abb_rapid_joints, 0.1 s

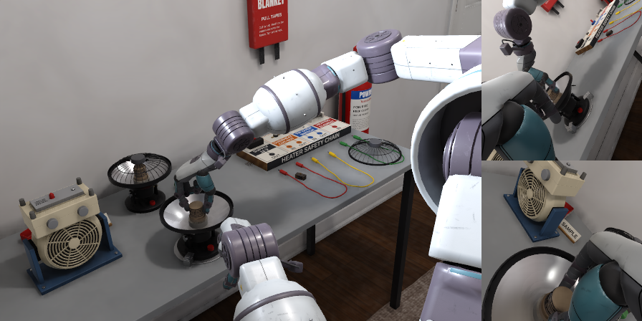R joints 98 25 -102 88 50 -50 59, 791 53 899, -1 1 -100, 93 37 -1, 18, tips 21 31 153, 23 84 154, 9 55 79. L joints 8 38 -5 135 40 -56 -19, 537 208 928, 42 -1 -91, -64 71 -30, 46, tips 22 -12 153, 21 -103 155, 9 -54 93. Torso joints 519. Base. Camera -63 813 1632, 59 -66 -47, -76 -64 -6
T_ROB_R: MoveAbsJ [97.6,24.8,-101.8,87.7,50.0,-49.7,59.2], vmax, fine, tool0;
T_ROB_R: g_MoveTo 17.8;
T_ROB_R: Set_thumb [20.9,31.4,153.0];
T_ROB_R: Set_index [22.7,83.9,154.3];
T_ROB_R: Set_middle [9.0,55.2,78.5];
T_ROB_L: MoveAbsJ [7.9,38.5,-4.9,134.7,39.6,-55.8,-19.2], vmax, fine, tool0;
T_ROB_L: g_MoveTo 46.1;
T_ROB_L: Set_thumb [21.6,-12.3,153.2];
T_ROB_L: Set_index [21.5,-103.2,154.5];
T_ROB_L: Set_middle [8.8,-54.4,92.8];
Set_torso [519.4];
Set_base [0.0,0.0,0.0];

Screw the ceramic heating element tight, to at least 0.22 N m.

T_ROB_R: MoveAbsJ [96.0,21.2,-99.9,87.9,42.2,-66.8,84.0], vmax, fine, tool0;
T_ROB_R: g_MoveTo 2.7;
T_ROB_R: Set_thumb [23.1,49.9,148.2];
T_ROB_R: Set_index [25.1,65.8,149.3];
T_ROB_R: Set_middle [9.0,55.3,78.4];
T_ROB_L: MoveAbsJ [7.9,38.5,-4.9,134.6,39.7,-55.7,-19.3], vmax, fine, tool0;
T_ROB_L: g_MoveTo 46.4;
T_ROB_L: Set_thumb [21.6,-11.6,153.2];
T_ROB_L: Set_index [21.0,-103.1,154.5];
T_ROB_L: Set_middle [8.8,-54.5,93.0];
Set_base [0.1,-0.1,0.0];
